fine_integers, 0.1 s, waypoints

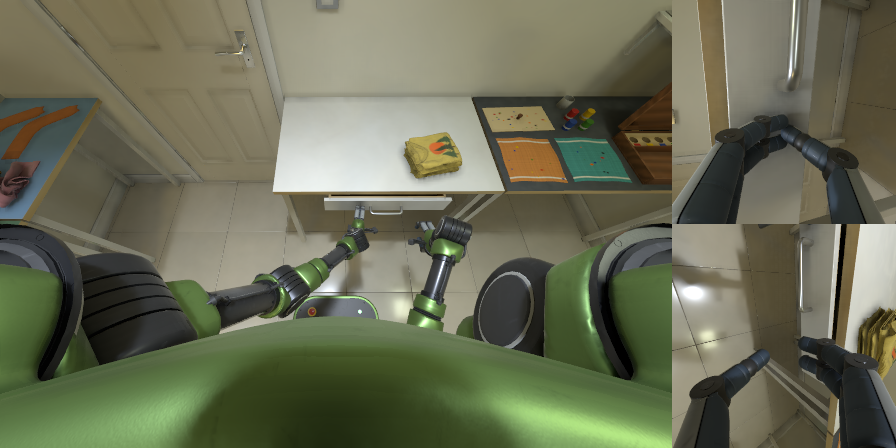R 404 -322 807, 62 2 -79, 79 3 62, 31, tips 0 -24 146, 12 24 146, -12 23 146. L 565 -109 697, 96 -15 -25, -25 4 -97, 0, tips 0 6 144, 12 -4 145, -12 -3 142. Base. Head 0 66. Camera 89 -1 1602, 41 0 -91, 0 -100 0
40391,-32208,80713,18116,18719,6423,3092,0,-2444,14563,1151,2374,14621,-1152,2340,14645,56479,-10896,69737,-13001,15227,-11707,0,0,554,14353,1152,-397,14523,-1151,-276,14249,0,0,0,-13,11517

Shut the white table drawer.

40400,-32180,80713,18192,18800,6331,3107,0,-2589,14519,1152,2438,14615,-1152,2378,14637,59364,-10961,69591,-12852,14957,-11997,96,0,-394,13903,1152,206,14271,-1151,-119,14297,-29,7,0,29,11514
